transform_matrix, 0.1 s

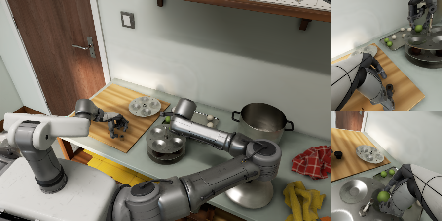R 617 -178 930, -3 14 -99, 97 25 1, 15, tips 15 27 134, 17 70 136, 7 47 74, -11 45 66. L 563 74 869, -14 -30 -94, -91 42 0, 19, tips 16 -26 122, 17 -76 124, 7 -47 80, -11 -43 71. Base. Camera -237 -385 1768, 74 21 -64, 27 -96 -1
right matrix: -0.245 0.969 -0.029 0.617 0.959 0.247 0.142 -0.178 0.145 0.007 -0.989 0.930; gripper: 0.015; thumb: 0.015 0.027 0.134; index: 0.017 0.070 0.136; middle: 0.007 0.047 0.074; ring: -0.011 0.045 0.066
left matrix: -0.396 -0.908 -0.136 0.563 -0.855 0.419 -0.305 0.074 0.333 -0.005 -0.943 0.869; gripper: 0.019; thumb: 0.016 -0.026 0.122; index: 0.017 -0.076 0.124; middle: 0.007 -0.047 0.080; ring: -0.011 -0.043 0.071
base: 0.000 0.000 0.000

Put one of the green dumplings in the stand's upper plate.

right matrix: -0.245 0.969 -0.031 0.617 0.958 0.247 0.145 -0.178 0.148 0.006 -0.989 0.923; gripper: 0.000; thumb: 0.015 0.032 0.133; index: 0.017 0.065 0.135
left matrix: -0.396 -0.908 -0.135 0.563 -0.856 0.419 -0.304 0.074 0.332 -0.005 -0.943 0.869; gripper: 0.020; thumb: 0.016 -0.025 0.122; index: 0.018 -0.076 0.124; middle: 0.007 -0.047 0.079
